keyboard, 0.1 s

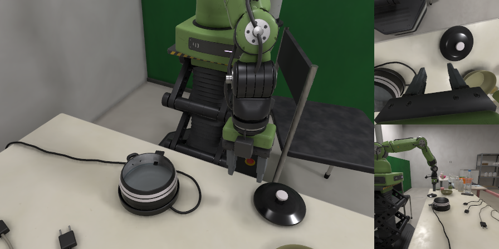R 138 426 397, 9 99 -4, 90 -10 -42, 52. Camera 1116, 1 60 80, 100 -2 0

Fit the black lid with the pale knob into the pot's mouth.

> d21 f6 s2 i1 j1
